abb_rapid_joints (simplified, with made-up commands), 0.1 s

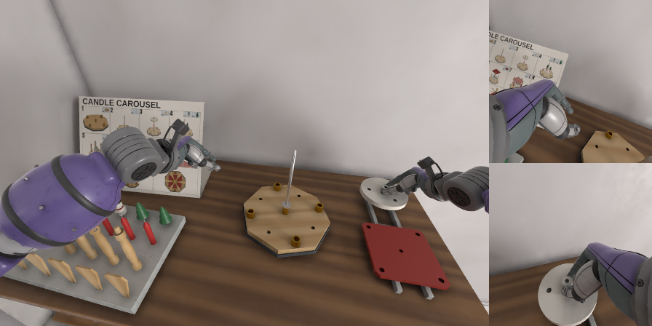R joints 111 49 -113 63 -106 16 -100, 710 -328 875, 32 49 -81, 84 -55 0, 8, tips 15 29 124, 16 60 126, 6 44 69, -10 40 61. L joints 68 49 -38 114 34 -63 95, 603 158 990, 36 -62 -69, -86 -51 1, 14, tips 15 -26 124, 15 -67 126, 7 -44 74, -10 -40 66. Torso joints 416. Base. Head 9 36. Camera 178 13 1312, 80 12 -59, 15 -99 0
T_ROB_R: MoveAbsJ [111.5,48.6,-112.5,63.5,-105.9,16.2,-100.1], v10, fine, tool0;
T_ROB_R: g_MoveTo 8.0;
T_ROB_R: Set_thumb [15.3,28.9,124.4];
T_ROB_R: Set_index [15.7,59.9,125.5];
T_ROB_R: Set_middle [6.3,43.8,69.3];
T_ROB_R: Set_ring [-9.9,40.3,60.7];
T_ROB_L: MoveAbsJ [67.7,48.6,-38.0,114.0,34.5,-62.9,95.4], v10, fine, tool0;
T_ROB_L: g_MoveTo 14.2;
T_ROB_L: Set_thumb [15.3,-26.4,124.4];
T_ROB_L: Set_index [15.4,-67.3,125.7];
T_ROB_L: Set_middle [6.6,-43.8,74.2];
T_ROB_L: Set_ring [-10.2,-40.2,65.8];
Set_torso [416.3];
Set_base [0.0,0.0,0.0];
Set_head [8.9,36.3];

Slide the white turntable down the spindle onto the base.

T_ROB_R: MoveAbsJ [116.9,52.2,-110.3,73.8,-116.3,25.2,-88.7], v500, fine, tool0;
T_ROB_R: g_MoveTo 0.0;
T_ROB_R: Set_thumb [16.3,39.5,121.4];
T_ROB_R: Set_index [17.2,49.9,122.1];
T_ROB_R: Set_middle [6.3,43.8,66.3];
T_ROB_R: Set_ring [-9.9,40.8,57.7];
T_ROB_L: g_MoveTo 13.8;
T_ROB_L: Set_thumb [15.4,-26.4,124.4];
T_ROB_L: Set_index [15.4,-67.2,125.7];
T_ROB_L: Set_middle [6.5,-43.3,73.6];
T_ROB_L: Set_ring [-10.2,-39.8,65.3];
Set_base [-0.2,-0.1,0.0];
